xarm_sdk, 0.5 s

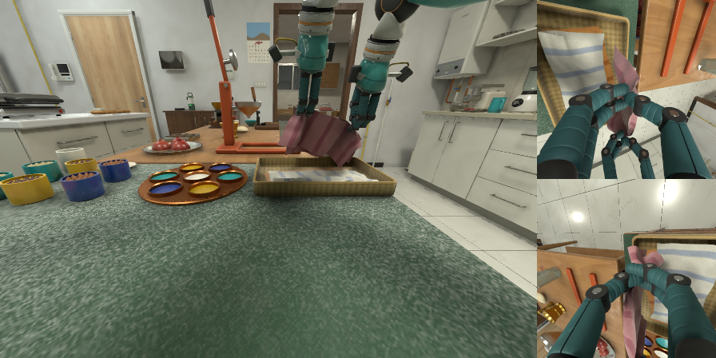R 692 -227 138, 43 -1 -90, -90 -1 -43, 0, tips 0 14 137, 12 8 141, -12 22 145. L 659 -86 171, 43 -1 -90, 90 0 43, 0, tips 0 5 141, 12 -5 144, -12 -4 146. Base. Head 0 22. Camera 190 0 179, 93 0 -38, 0 -100 0
right.set_servo_cartesian([692.0, -226.7, 137.8, -154.8, -0.7, -89.9])
right.set_gripper_position(0)
right.move_thumb(0.0, 14.0, 136.9)
right.move_index(11.5, 7.8, 140.7)
right.move_middle(-11.5, 21.9, 145.0)
left.set_servo_cartesian([658.8, -85.6, 170.7, 154.5, 0.5, 89.6])
left.set_gripper_position(0)
left.move_thumb(0.0, 4.8, 141.3)
left.move_index(11.5, -4.7, 143.5)
left.move_middle(-11.5, -4.1, 146.0)
base.move(0.0, 0.0, 0.0)
head.move(-0.1, 22.0)

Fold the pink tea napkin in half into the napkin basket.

right.set_servo_cartesian([692.0, -230.1, 136.1, -154.8, -0.7, -89.9])
right.move_thumb(0.0, 26.5, 126.2)
right.move_index(11.5, 0.3, 137.1)
right.move_middle(-11.5, 1.2, 137.0)
left.set_servo_cartesian([658.8, -89.8, 169.1, 154.5, 0.5, 89.6])
left.move_thumb(0.0, -17.7, 127.1)
left.move_index(11.5, 11.7, 134.2)
left.move_middle(-11.5, 21.8, 130.9)
base.move(0.0, 0.1, 0.0)
head.move(0.0, 21.9)
